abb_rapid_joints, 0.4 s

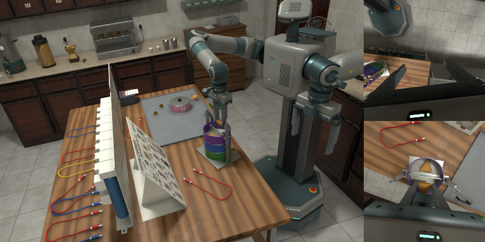R joints 111 7 -104 90 -69 80 78, 575 62 196, 0 0 -100, 1 -100 0, 47. L joints -19 123 22 100 121 -85 21, 506 502 305, 0 0 -100, 0 100 0, 128. Torso joints 688. Base. Camera 1219 963 915, -37 -76 -53, -86 49 -11
T_ROB_R: MoveAbsJ [110.7,7.2,-103.5,90.0,-69.3,79.7,77.8], vmax, fine, tool0;
T_ROB_R: g_MoveTo 46.8;
T_ROB_L: MoveAbsJ [-18.6,123.0,21.9,100.4,120.6,-84.5,20.7], vmax, fine, tool0;
T_ROB_L: g_MoveTo 128.0;
Set_torso [688.4];
Set_base [0.0,0.0,0.0];

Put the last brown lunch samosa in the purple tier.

T_ROB_R: MoveAbsJ [109.1,7.1,-104.6,90.8,-70.9,78.1,78.5], vmax, fine, tool0;
T_ROB_R: g_MoveTo 44.8;
Set_base [0.1,-0.2,0.0];
